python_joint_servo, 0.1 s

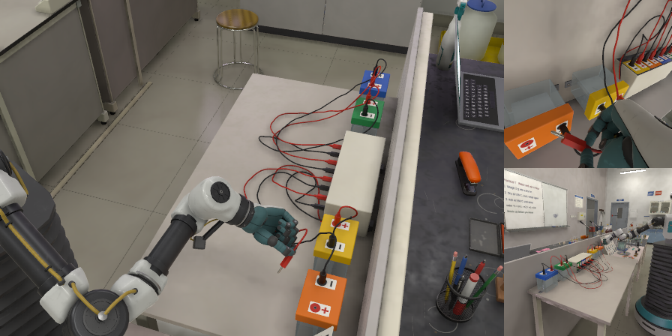R joints -4 59 110 8 -73 -41, 426 -599 187, 10 -95 -28, 75 26 -61, 0, tips 17 35 107, 19 52 108, 6 44 67, -10 41 59, -21 40 54. Torso joints 333. Base. Camera -119 -955 1019, 55 49 -67, 67 -75 0
arm.servo_j([-0.076, 1.028, 1.919, 0.137, -1.272, -0.709])
arm.gripper.move(0.000)
arm.move_thumb(0.017, 0.035, 0.107)
arm.move_index(0.019, 0.052, 0.108)
arm.move_middle(0.006, 0.044, 0.067)
arm.move_ring(-0.010, 0.041, 0.059)
arm.move_little(-0.021, 0.040, 0.054)
torso.move(0.333)
base.move(0.000, 0.000, 0.000)

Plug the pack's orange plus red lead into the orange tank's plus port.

arm.servo_j([-0.125, 1.054, 1.893, -0.016, -1.215, -0.516])
arm.move_thumb(0.017, 0.038, 0.105)
arm.move_index(0.019, 0.049, 0.106)
arm.move_ring(-0.010, 0.041, 0.060)
arm.move_little(-0.021, 0.040, 0.055)
